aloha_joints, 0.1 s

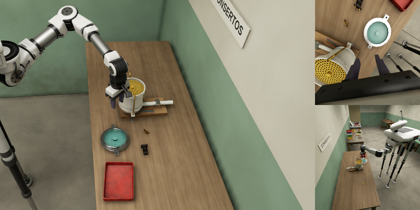R joints -26 108 92 112 75 82 -14, 633 -232 195, 1 1 -100, -95 -32 -2, 44. Torso joints 674. Base. Camera 182 -1041 1200, 45 52 -73, 83 -54 13
[-0.452, 1.878, 1.608, 1.960, 1.311, 1.435, -0.242, 0.40, 0.674, 0.000, 0.000, 0.000]

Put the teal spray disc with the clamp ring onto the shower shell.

[-0.381, 1.878, 1.660, 1.972, 1.329, 1.381, -0.540, 0.40, 0.674, 0.000, 0.000, 0.000]
